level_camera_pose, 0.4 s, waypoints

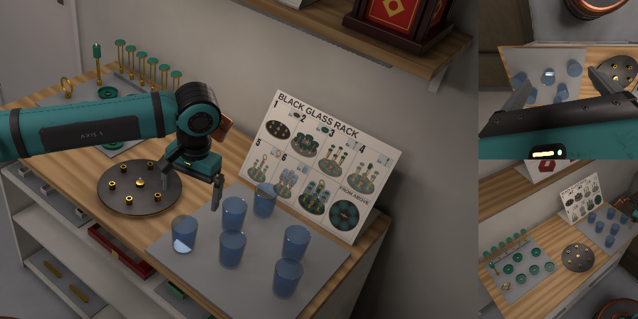R -23 763 801, 0 100 0, -90 0 43, 110. Base. Camera 1064, 7 63 77, 99 -11 0
R494691450500600500410500543110 B500500500

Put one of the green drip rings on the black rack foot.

B553609501
